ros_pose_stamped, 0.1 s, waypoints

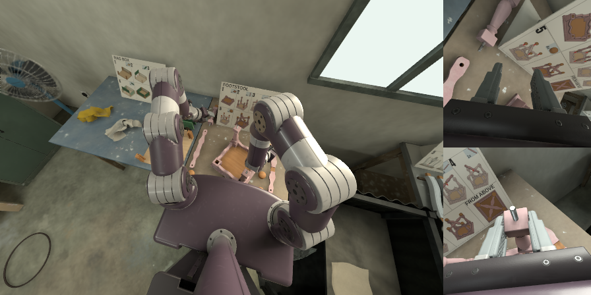R 412 -134 1011, 77 -36 -53, -47 -88 -8, 35. L 562 250 922, 56 -34 -75, 32 -74 58, 46. Base. Camera 4 18 1674, 44 12 -89, 26 -97 0
right_pose: {position: {x: 0.4125, y: -0.1344, z: 1.0106}, orientation: {x: 0.843, y: -0.230, z: 0.479, w: 0.084}}
right_gripper: {position: 0.0353}
left_pose: {position: {x: 0.5617, y: 0.2500, z: 0.9215}, orientation: {x: 0.902, y: 0.249, z: 0.241, w: 0.257}}
left_gripper: {position: 0.0463}
base: {forward: 0.0000, left: 0.0000, turn_left: 0.000}

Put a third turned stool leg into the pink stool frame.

right_pose: {position: {x: 0.4111, y: -0.1140, z: 1.0006}, orientation: {x: 0.849, y: -0.172, z: 0.489, w: 0.099}}
right_gripper: {position: 0.0254}
left_pose: {position: {x: 0.5881, y: 0.2675, z: 0.8815}, orientation: {x: 0.941, y: 0.143, z: 0.277, w: 0.132}}
base: {forward: 0.0006, left: 0.0004, turn_left: 0.000}
